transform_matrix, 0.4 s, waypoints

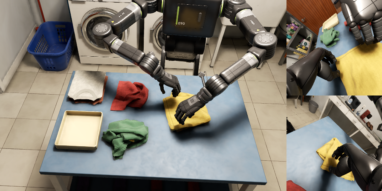R 425 -76 82, 0 0 -100, -18 98 0, 32, tips 15 23 124, 21 70 125, 4 71 125, -13 71 122, -27 73 109. L 573 10 77, 0 0 -100, -35 94 0, 32, tips 15 -24 124, 21 -70 125, 4 -70 125, -12 -71 122, -28 -74 109. Base. Camera 1363 -101 1034, -68 -7 -73, -12 99 2
right matrix: -0.984 -0.175 0.000 0.425 -0.175 0.984 0.002 -0.076 -0.001 0.002 -1.000 0.082; gripper: 0.032; thumb: 0.015 0.023 0.124; index: 0.021 0.070 0.125; middle: 0.004 0.071 0.125; ring: -0.013 0.071 0.122; little: -0.027 0.073 0.109
left matrix: -0.935 -0.354 0.000 0.573 -0.354 0.935 0.004 0.010 -0.001 0.003 -1.000 0.077; gripper: 0.032; thumb: 0.015 -0.024 0.124; index: 0.021 -0.070 0.125; middle: 0.004 -0.070 0.125; ring: -0.012 -0.071 0.122; little: -0.028 -0.074 0.109
base: 0.000 0.000 0.000

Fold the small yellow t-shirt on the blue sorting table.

right matrix: -0.978 -0.210 -0.001 0.424 -0.210 0.978 0.004 -0.069 0.000 0.004 -1.000 0.039; gripper: 0.033; thumb: 0.014 0.023 0.124; index: 0.021 0.071 0.125; little: -0.028 0.073 0.109
left matrix: -0.932 -0.362 -0.001 0.580 -0.362 0.932 0.003 -0.026 0.000 0.004 -1.000 0.039; thumb: 0.015 -0.023 0.124; little: -0.028 -0.073 0.109
